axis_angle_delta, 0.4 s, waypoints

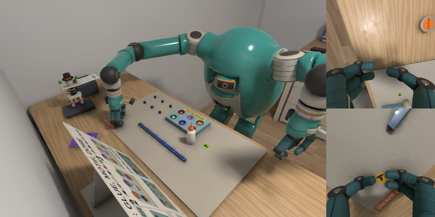R 606 -209 4, -1 0 -100, 74 67 0, 18, tips 0 -18 129, 12 17 130, -12 17 130. L 394 389 117, 0 -1 -100, 97 -25 0, 21, tips 0 20 129, 12 -19 131, -12 -19 130. Base. Camera 880 442 557, -51 -63 -59, -75 66 -5

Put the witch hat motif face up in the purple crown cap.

right position: -0.1 -0.1 -0.5; rotation: -0.73 -0.69 0.02 0.2; gripper: 1.3; thumb: 0.0 0.3 -0.1; index: 0.0 -0.1 0.0; middle: 0.0 -0.1 0.0
left position: 0.1 0.0 0.0; gripper: 2.1; thumb: 0.0 0.0 0.0; index: 0.0 0.0 0.0; middle: 0.0 0.0 0.0
base: 0.0 0.0 0.0
